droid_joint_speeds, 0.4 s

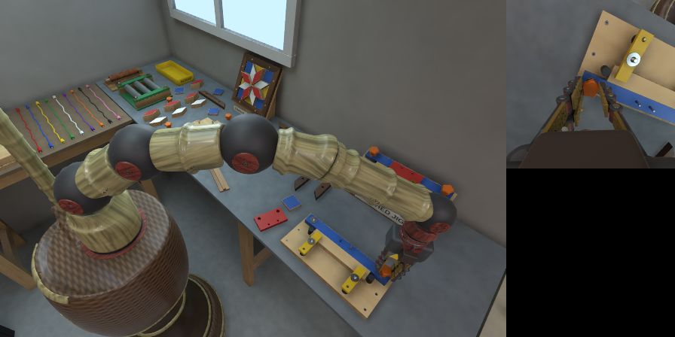R joints 54 54 15 48 0 63 105, 499 -646 74, 0 0 -100, -36 93 0, 29. Torso joints 249. Base. Camera 3 -594 820, 51 48 -71, 68 -74 -1

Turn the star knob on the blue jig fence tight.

[0.00, 0.01, -0.01, -0.01, -0.01, 0.02, 1.98, 0.86, 0.000, 0.000, 0.000, 0.000]
